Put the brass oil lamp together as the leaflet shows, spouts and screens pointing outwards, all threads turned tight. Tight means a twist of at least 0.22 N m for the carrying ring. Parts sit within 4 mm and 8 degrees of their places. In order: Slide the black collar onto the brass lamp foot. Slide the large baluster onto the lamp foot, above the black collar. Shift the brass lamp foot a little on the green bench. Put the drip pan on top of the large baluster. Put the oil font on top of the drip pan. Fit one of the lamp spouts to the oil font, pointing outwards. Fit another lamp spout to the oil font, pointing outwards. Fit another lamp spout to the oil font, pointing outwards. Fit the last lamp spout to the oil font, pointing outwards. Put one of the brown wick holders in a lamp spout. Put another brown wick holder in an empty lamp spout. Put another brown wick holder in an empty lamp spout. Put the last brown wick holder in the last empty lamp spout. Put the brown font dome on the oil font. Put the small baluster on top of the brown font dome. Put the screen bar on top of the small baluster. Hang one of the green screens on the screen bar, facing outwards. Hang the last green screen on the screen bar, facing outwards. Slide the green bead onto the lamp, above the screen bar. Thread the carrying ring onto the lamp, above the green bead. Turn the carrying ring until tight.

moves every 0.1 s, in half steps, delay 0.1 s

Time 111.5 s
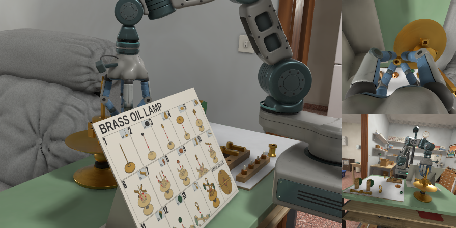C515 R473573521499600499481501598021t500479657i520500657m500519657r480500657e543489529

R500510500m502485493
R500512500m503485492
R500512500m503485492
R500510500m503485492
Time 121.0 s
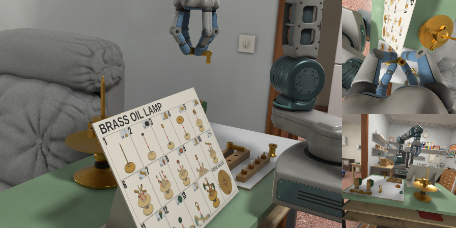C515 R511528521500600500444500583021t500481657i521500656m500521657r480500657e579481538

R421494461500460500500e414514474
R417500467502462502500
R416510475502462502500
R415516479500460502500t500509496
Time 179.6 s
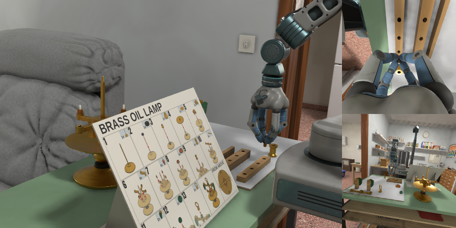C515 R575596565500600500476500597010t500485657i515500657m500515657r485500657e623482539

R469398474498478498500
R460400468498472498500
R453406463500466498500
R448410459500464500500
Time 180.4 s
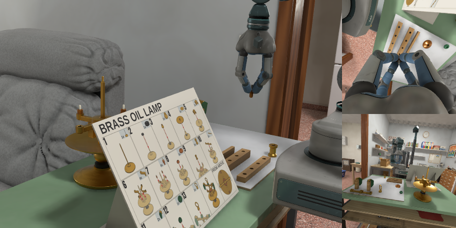C515 R557555551500600501437499578010t500485657i515500657m500515657r485500657e627481539

R417442452500460500500
R417450452500462500500
R430466464500472500500
R450480476500480500500
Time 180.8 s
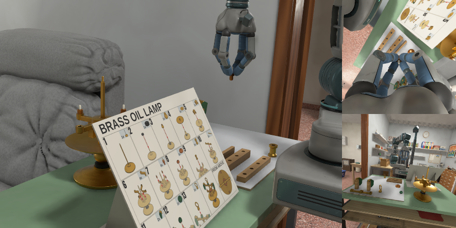C515 R538541539500600501417499555010t500485657i515500657m500515657r485500657e609481543

R461486481500484500500
R463488483500486500500
R461488483500486500500e455496506
R465492484500486500500e454494506
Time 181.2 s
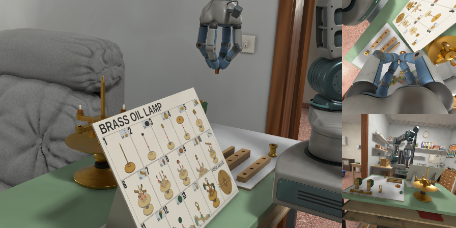C515 R530539536500600500411500546010t500485657i515500657m500515657r485500657e602482543

R463498481500486500500
R465500482500488500500
R467498484500488500500
R466496486502488500500
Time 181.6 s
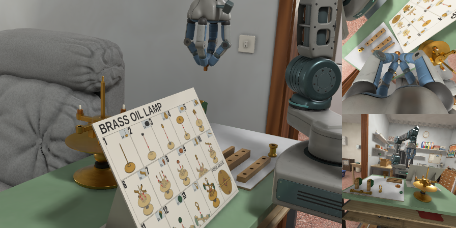C515 R523536532500600500407500537010t500485657i515500657m500515657r485500657e592481543

R466496486502488500500
R447494480502480500500
R417494469502470500500
R395502464502464500500
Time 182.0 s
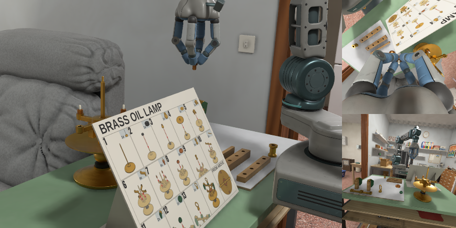C515 R514535528500600499403500526010t500485657i515500657m500515657r485500657e584481541

R393510465502462502500
R396516470500462502500m500485492
R396522472500462502500
R393530474500462502500
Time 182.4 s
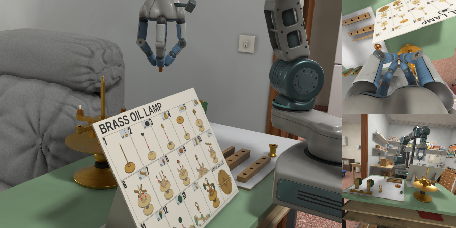C515 R492537521501600500400501499010t500485657i515500657m500515657r485500657e561485535

R396536480500462502500
R397544485500466502500
R399552485502468502500
R404560488502474502500e415544479
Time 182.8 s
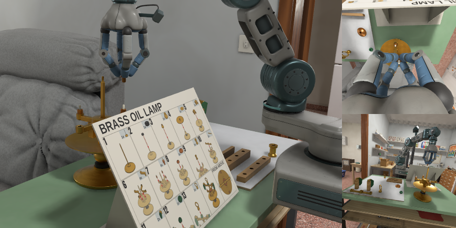C515 R467546515501600500405501469010t500485657i515500657m500514657r485500657e534496526

R411564494499480504500
R425564497500486502500
R443562499500490502500
R460554503
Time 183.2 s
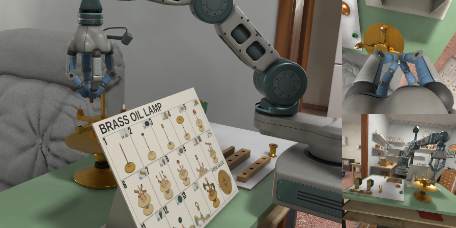C515 R451558514501600500410501456010t500485657i515500657m500514657r485500657e521503522

R477540503
R489524502500500502500
hold
hold
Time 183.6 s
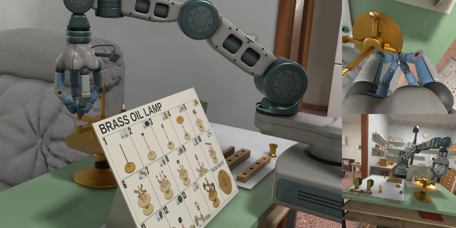C515 R445567514500600500411500455010t500485657i515500657m500514657r485500657e516511523

hold
hold
R500504500
R502508500
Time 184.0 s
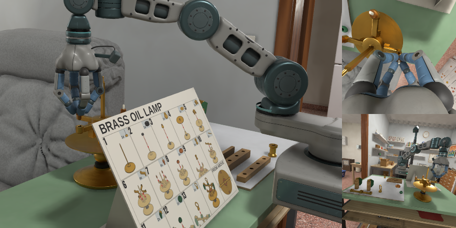C515 R445568514500600500411500454010t500485657i515500657m500514657r485500657e516511523

R502510502
R500512500
R500512500
R500512500
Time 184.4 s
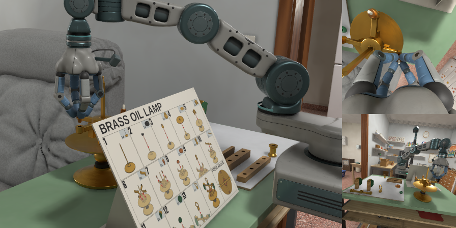C515 R445570514500600500411500455010t500485657i515500657m500514657r485500657e516513524

R502510502
R500512500
R500512500
R500510500
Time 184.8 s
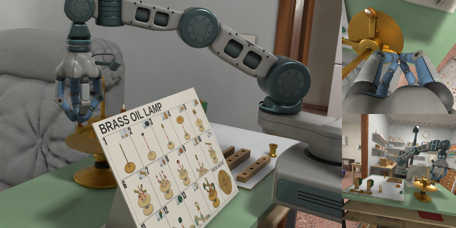C515 R445572514500600500411500454010t500485657i515500657m500514657r485500657e516516525

R502510502
R502512500
hold
hold
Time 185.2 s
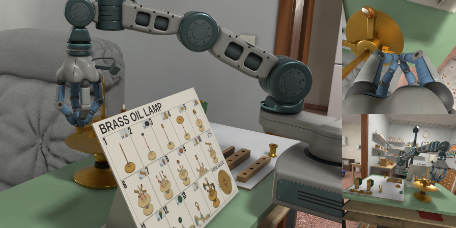C515 R445575514500600500411500455010t500485657i515500657m500514657r485500657e516518525

hold
Rt500504498i493500497m500491496r507500497
Rt500501500i499500500m500499500r501500500
Rt500498500i502500500m500502500r498500500
Rt500496500i504500500m500504500r496500500
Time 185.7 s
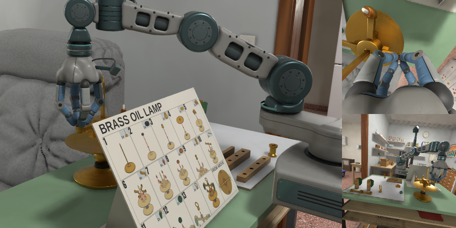C515 R445575514500600500411500455012t500484658i516500658m500516658r484500658e516518525

Rt500495499i505500499m500506499r495500499
Rt500496500
Rm500503500r497500500
Ri501500500
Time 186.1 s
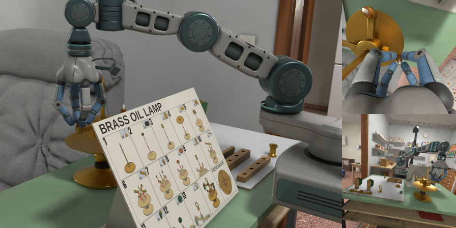C515 R445575514500600500411500455023t500479657i521500657m500521657r479500657e516518525

R500494500
R500480500
R502460500
R504434501e502446482
R518414504e517432477
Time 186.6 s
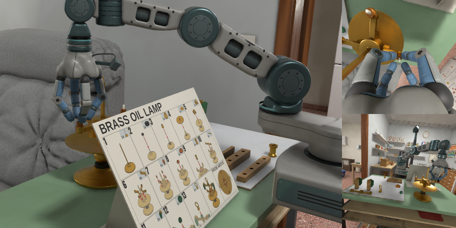C515 R445571514500600500411500455024t500479657i521500657m500522658r479500657e516514524

R537404508e537428480
R561408520e559428495
R583424533e585420507
R598450545e600420504
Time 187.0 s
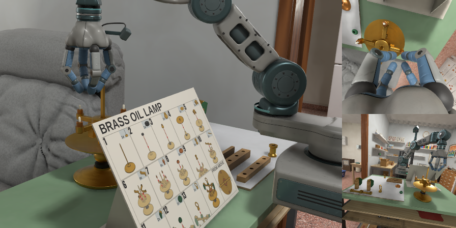C515 R453552516499600500411499455024t500479657i521500657m500522658r479500657e524499521

R606476557e607436508
R602502564502502498500e602454513
R598522574502510498500e591470517
R589538578507524497500e573482514
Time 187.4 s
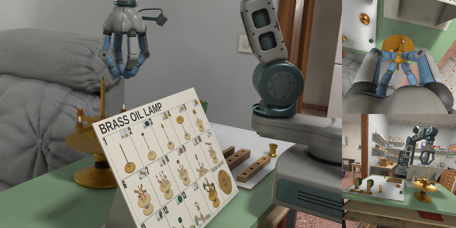C515 R474546528499600501411499455024t500479657i521500657m500522658r479500657e547485524

R579550577515542495500e550490507
R569560577520556492500
R562570580523562491500
R552578579523566489500
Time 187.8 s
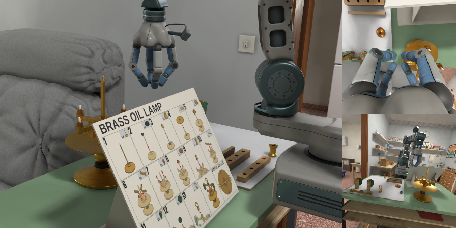C515 R491556545502600509402504482024t500479657i521500657m500522658r479500657e559482526

R544584578522568484500
R535590573520568482500
R529596570519568482500
R522602566515566481500
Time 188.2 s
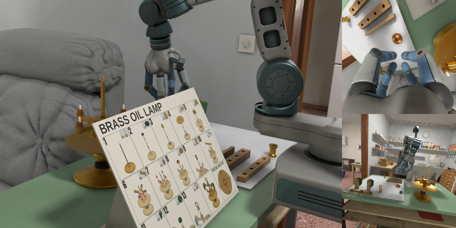C515 R501573562520596519406513531024t500479657i521500657m500522658r479500657e550484529

R515608559512564482500
R512606548510554484500
R507594534507538489500
R501576521503522495500
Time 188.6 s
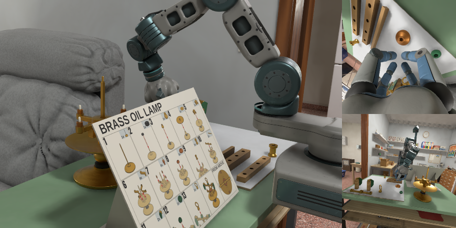C515 R506598575542590512435521573024t500479657i521500657m500522658r479500657e526500540

R500556510502510498500
R501536504500504500500
R500516502
hold
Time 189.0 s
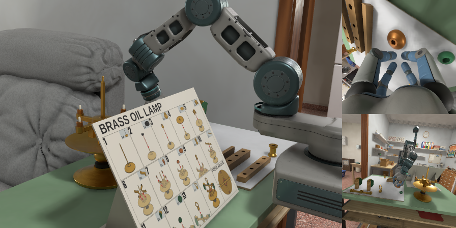C515 R506608577545589510442521578024t500479657i521500657m500522658r479500657e523504543

hold
hold
Rt500488499i491500498r494500499
Rt500481503i486500493r488500503
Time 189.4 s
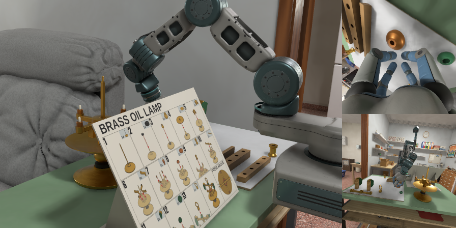C515 R506609577545589510441521578024t500478657i521500657m500522658r479500657e523505543

Rt500472506i486500493r484500504
Rt500472504i486500492r484500504
Rt500471501i487500491r484500503
Rt500471498i487500491r484500502
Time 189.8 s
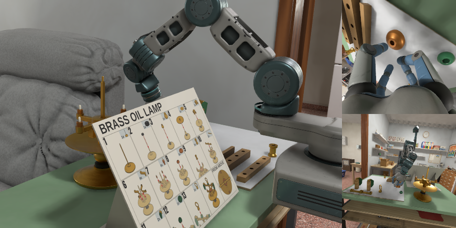C515 R506609577545589510441521578058t500445662i504500649m500522658r461500661e523504543

Rt500477497i488500490r484500501
Rt500482497i488500490r483500501
Rt500486497i489500489r483500499
Rt500489498i490500489r483500499
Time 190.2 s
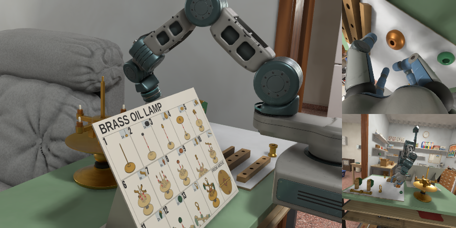C515 R506609577545589510441521578088t500415659i489500637m500522658r442500663e523504543

Ri490500488r483500498
Ri493500490r483500497
Ri499500495r492500497
Ri498500493r484500495
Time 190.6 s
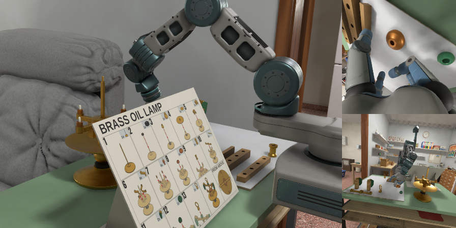C515 R506609577545589510441521578096t500406658i478500623m500522658r420500660e523504543

Ri498500494r484500495
Ri497500493r484500494
Ri498500493r484500493
Ri499500494r485500492
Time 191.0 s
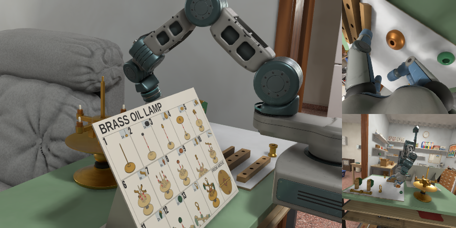C515 R506609577545589510441521578096t500406658i476500616m500522658r402500654e523504543

Ri500500495r485500492
Ri500500495r486500491
Ri500500495r489500493
Ri500500494r491500494
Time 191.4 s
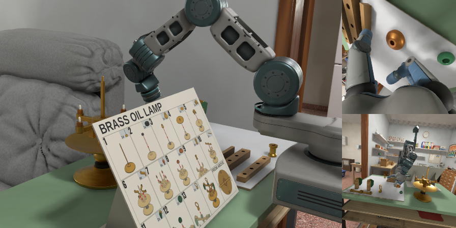C515 R506609577545589510441521578096t500406658i476500610m500522658r386500645e523504543

Ri500500495r494500496
Ri500500495r494500496
Ri500500495r495500496
Ri501500494m500494500r496500496
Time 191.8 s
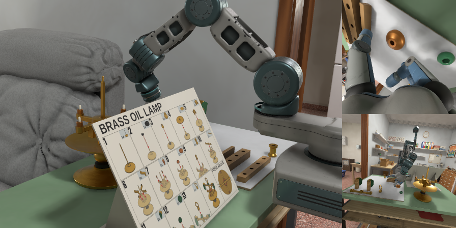C515 R506609577545589510441521578096t500406658i476500604m500522658r378500639e523504543

Rm500485493r497500497
Rm500485493
Rm500486492
Rm500487492
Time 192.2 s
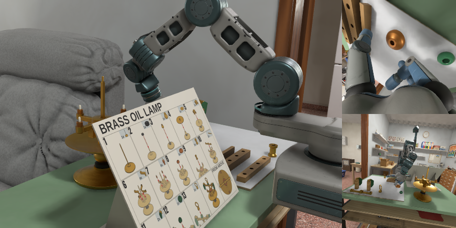C515 R506609577545589510441521578081t500406658i476500599m500507651r376500638e523504543

Rm500487491
Rm500487490
Rm500489491
Rm500492492
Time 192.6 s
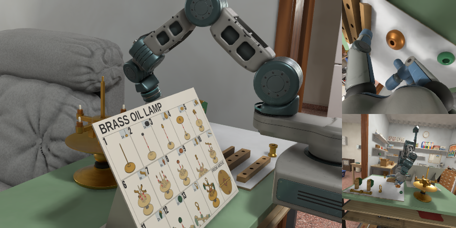C515 R506609577545589510441521578066t500406658i476500599m500491640r376500637e523504543

Rm500496495
hold
hold
R500512500
R500526500
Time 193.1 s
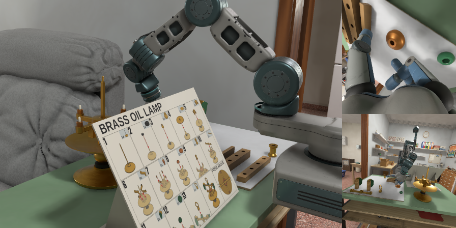C515 R506609577545589510441521578062t500406658i477500599m500487635r376500637e523504543

R500542500
R500552500
R500544500
R500530498
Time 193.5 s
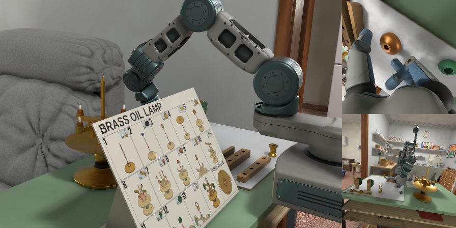C515 R506617577545589510441521578062t500406658i477500599m500487635r376500637e520509545

R500514500502500500500
hold
R500500500
hold
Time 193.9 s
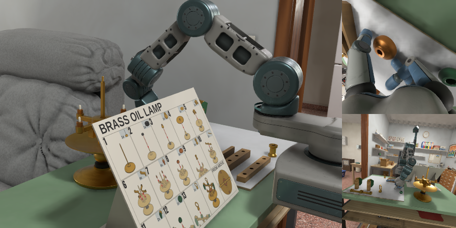C515 R506621577545589510442521578062t500406658i477500599m500487635r376500637e518511545

Rt500498498
Rt500500498
Rt500501499
Rt500506501
